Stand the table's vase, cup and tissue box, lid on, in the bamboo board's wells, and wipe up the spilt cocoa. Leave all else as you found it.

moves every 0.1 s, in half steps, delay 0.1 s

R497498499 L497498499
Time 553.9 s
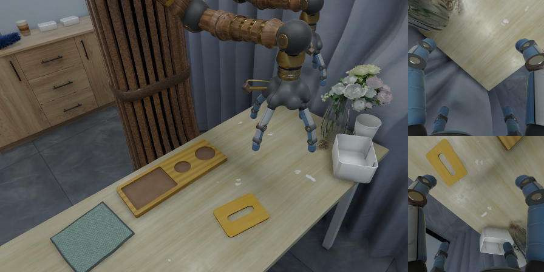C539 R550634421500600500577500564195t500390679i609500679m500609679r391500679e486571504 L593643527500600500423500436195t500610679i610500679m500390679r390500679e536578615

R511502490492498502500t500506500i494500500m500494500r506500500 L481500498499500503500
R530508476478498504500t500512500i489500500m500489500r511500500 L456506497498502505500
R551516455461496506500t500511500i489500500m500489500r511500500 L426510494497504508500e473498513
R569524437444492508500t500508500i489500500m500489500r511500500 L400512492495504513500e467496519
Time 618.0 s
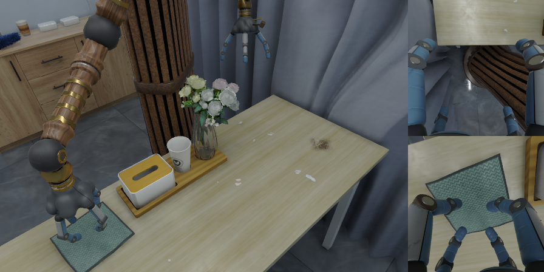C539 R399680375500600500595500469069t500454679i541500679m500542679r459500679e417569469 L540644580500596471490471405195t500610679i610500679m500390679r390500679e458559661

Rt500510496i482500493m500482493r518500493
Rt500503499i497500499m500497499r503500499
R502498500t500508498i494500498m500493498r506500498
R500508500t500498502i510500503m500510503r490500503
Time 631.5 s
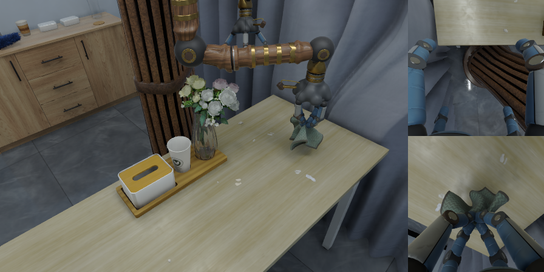C539 R582660464500600500588500548006t500489679i508499678m498514680r484500679e476590473 L541644581500596471490471405195t500610679i610500679m500390679r390500679e458558661

R413466415500516500500
R413468415500516500500
R413468415502516502500
R415468417500514502500
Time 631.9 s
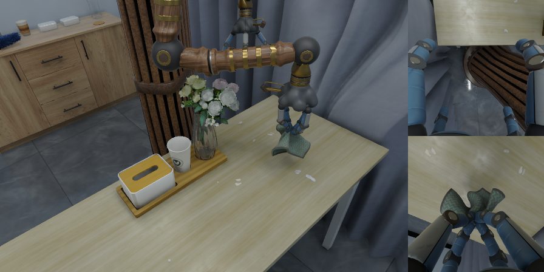C539 R563653445500600500593500537006t500489679i508499678m498514680r484501679e460587465 L541644580500596471490471405195t500610679i610500679m500390679r390500679e458559661

R415468417500514502500
R415468417500516500500
R417468418500516500500e447480491
R417468418500516502500e455482493
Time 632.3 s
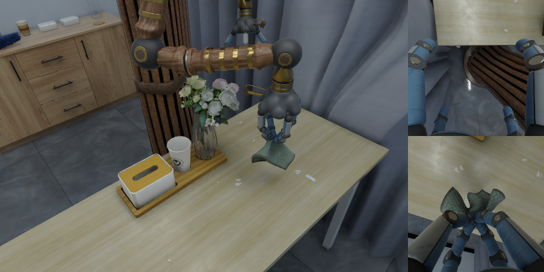C539 R544646426500600500597500526006t500489679i508499678m498514680r484501679e446583463 L541644580500596471490471405195t500610679i610500679m500390679r390500679e458558661

R417468418500516502500
R417468418500516500500
R419470418500516500500
R416472420500516502500
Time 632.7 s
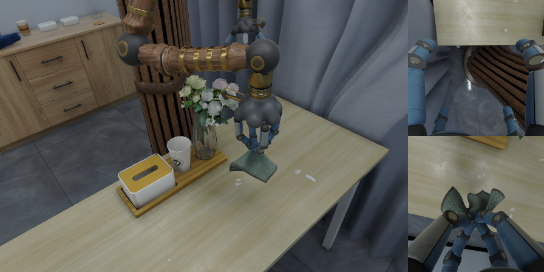C539 R525639408500600501599500514006t500489679i508499678m499514680r484501679e438580463 L540644580500596471490471405195t500610679i610500679m500390679r390500679e458558661

R416476420498518502500
R412486421498522502500
R407496424500526502500
R405508428500528502500e484492501
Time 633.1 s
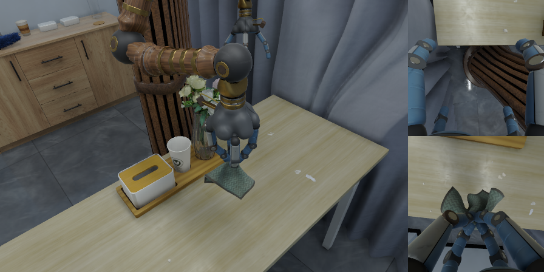C539 R506635390500600501600500498006t500489679i508499678m499514680r484501679e435578464 L540644580500596471490471405195t500610679i610500679m500390679r390500679e458558661

R403516435498530502500e481492504
R396522448498526502500
R391526464498520500500
R388530479498514500500
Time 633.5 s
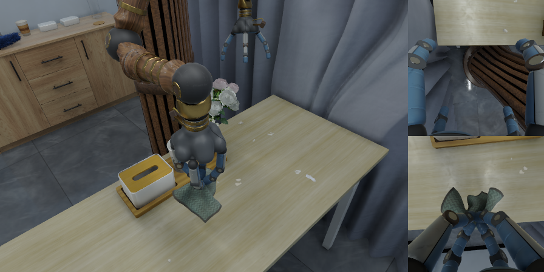C539 R483639376499600501598501478006t500489679i508499678m499514680r484501679e430576465 L540644580500596471490471405195t500610679i610500679m500390679r390500679e458558661

R385532493498508502500
R385530501
R385530503
R385532503500502500500
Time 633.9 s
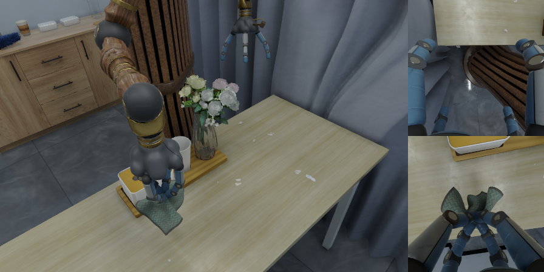C539 R457646375499600501596501473006t500489679i508499678m500514680r484502679e420571472 L540644580500596471490471405195t500610679i610500679m500390679r390500679e458558661

R385532501500504500500
R387532502
R387532502498504502500e479486514
R385532501e480486508
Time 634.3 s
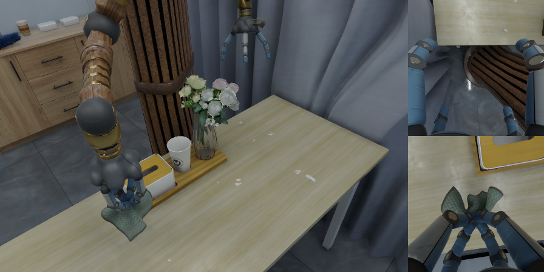C539 R431654375500600501596500471006t500489679i508499678m500514680r484502679e414567476 L540644580500596471490471405195t500610679i610500679m500390679r390500679e458558661

R387532502500502502500e478482500
R389530502500502502500e479482494
R398528502
R422522503500502502500
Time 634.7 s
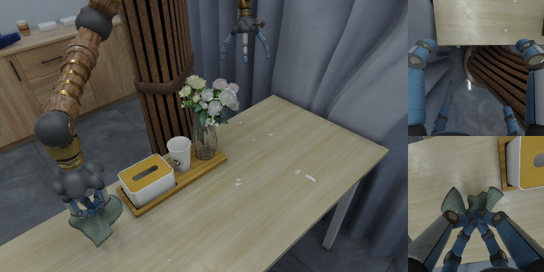C539 R406662375500600501595500469006t500489679i508498678m500514680r484502679e409563474 L540644580500596471490471405195t500610679i610500679m500390679r390500679e458558661

R449512502
R477506501498502502500
hold
hold
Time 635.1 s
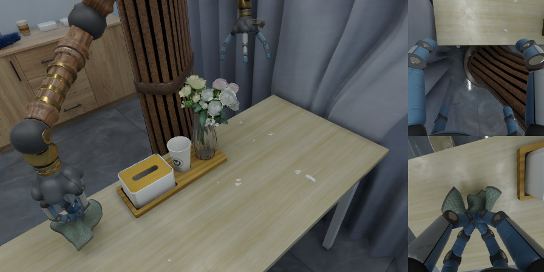C539 R395665375500600500595500468006t500489679i508498678m500514680r484502679e407561473 L540644580500596471490471405195t500610679i610500679m500390679r390500679e458559661

hold
R502498500
hold
hold
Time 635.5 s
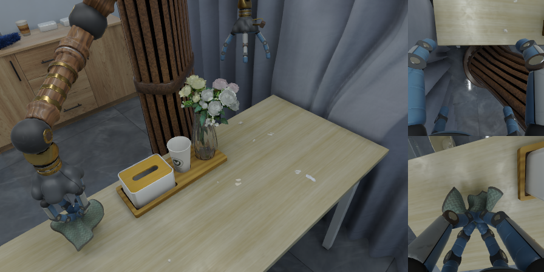C539 R395664375499600500595501468006t500489679i508498678m500514680r484502679e407561473 L540644580500596471490471405195t500610679i610500679m500390679r390500679e458558661

hold
hold
R504522501
R506548501
R508566502
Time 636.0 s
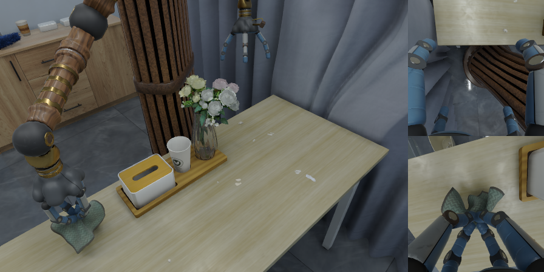C539 R396670375499600500595501468006t500489679i508498678m500514680r484502679e409563471 L540644580500596471490471405195t500610679i610500679m500390679r390500679e458559661

R506574501500500500500
R506578501
R508574502
R508560502
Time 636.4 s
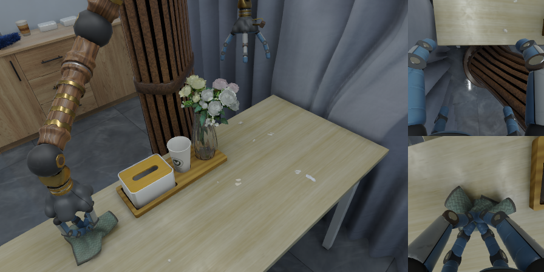C539 R397687375500600501595500468006t500489679i508498678m500514680r484502679e414565464 L540644580500596471490471405195t500610679i610500679m500390679r390500679e458558661

R504542501
R502522500
R504508503
hold
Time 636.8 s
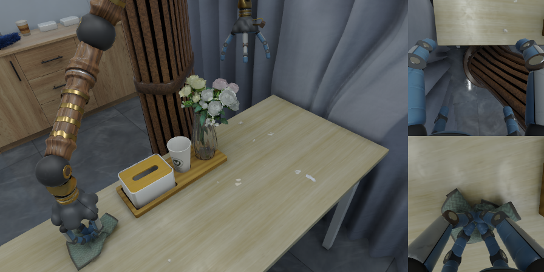C539 R397692375500600500595500468006t500489679i508499678m500514679r484502679e416566461 L540644581500596471490471405195t500610679i610500679m500390679r390500679e458558661

hold
R504502501m500459468r539498471
R504498501t500518486i475501480m500471478r528498480e505504505
R504496501t500498495i501501494m500495492r505498493e505504505
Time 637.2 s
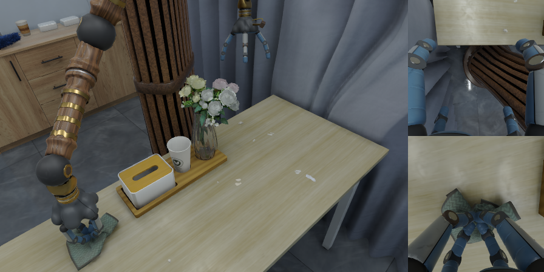C539 R397692375500600500595500468006t500488679i508498678m500514679r484501679e416566461 L540644580500596471490471405195t500610679i610500679m500390679r390500679e458558661

R504490503t500483501i519502501m500513499r489499500
R502480502t500483501i522502503m500517501r486499502
R500466502t500483502i523502504m500517503r485500503
R502446500t500494500i512501502m500508501r493500501
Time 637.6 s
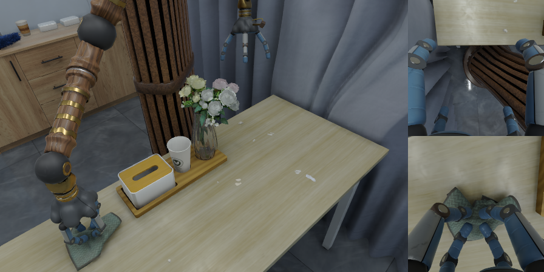C539 R397688375499600500595501468039t500470679i529500678m500529679r471500679e415566464 L540644580500596471490471405195t500610679i610500679m500390679r390500679e458558661

R502430500t500499500i502500500m500501500r499500500
R502422502500500498500t500502500i497500500
R500420502t500502500
R500420500e481488525
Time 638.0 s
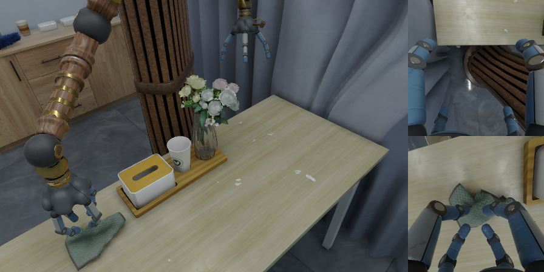C539 R397671375500600500595500468041t500470679i530500679m500530679r470500679e409563472 L540644580500596471490471405195t500610679i610500679m500390679r390500679e458558661

R502422500
R502436500
R502454500
R502476500
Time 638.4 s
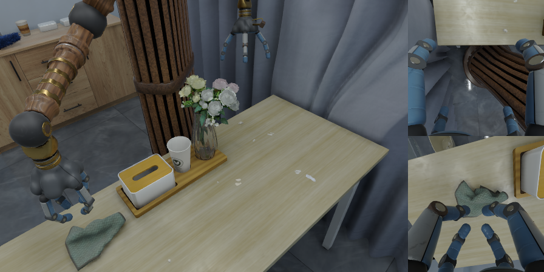C539 R397658376500600500595500468040t500470679i530500679m500530679r470500679e406561476 L540644580500596471490471405195t500610679i610500679m500390679r390500679e458558661

hold
R502498498
hold
hold
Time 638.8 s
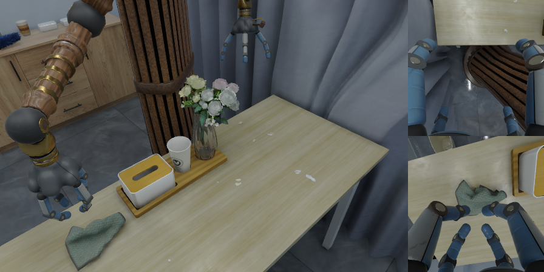C539 R397657375500600500595500468040t500470679i530500679m500530679r470500679e406560475 L540644580500596471490471405195t500610679i610500679m500390679r390500679e458559661

hold
hold
hold
hold
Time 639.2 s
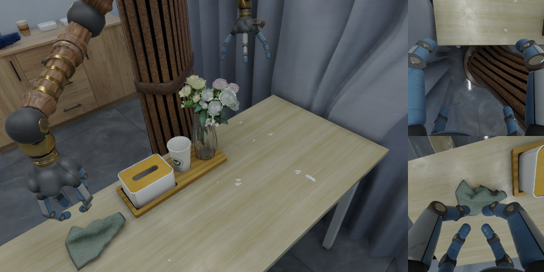C539 R397657375500600500595500468040t500470679i530500679m500530679r470500679e406560475 L540644580500596471490471405195t500610679i610500679m500390679r390500679e458558661

hold
hold
hold
hold
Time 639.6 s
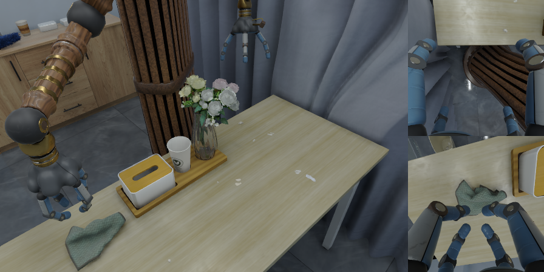C539 R397657375500600500595500468040t500470679i530500679m500530679r470500679e406560475 L540644580500596471490471405195t500610679i610500679m500390679r390500679e458559661

done
